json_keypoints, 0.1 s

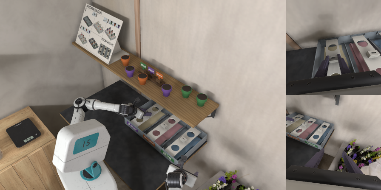R 483 -251 1059, 65 28 -71, 38 -92 0, 77. L 613 278 959, 76 11 -64, 14 -99 0, 36. Base. Camera -77 -660 2153, 43 61 -66, 82 -57 -1
{"right": {"points": [404.6, -284.2, 1143.2, 464.4, -206.5, 1058.8, 501.6, -295.7, 1058.3]}, "left": {"points": [522.3, 264.9, 1035.8, 617.2, 250.3, 958.6, 609.2, 305.3, 958.5]}, "base": [0.0, 0.0, 0.000]}

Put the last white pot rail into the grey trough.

{"right": {"points": [404.8, -284.1, 1143.2, 464.5, -206.4, 1058.7, 501.7, -295.7, 1058.3]}, "left": {"points": [522.6, 265.0, 1035.5, 618.2, 241.7, 957.6, 607.7, 314.4, 957.5]}}
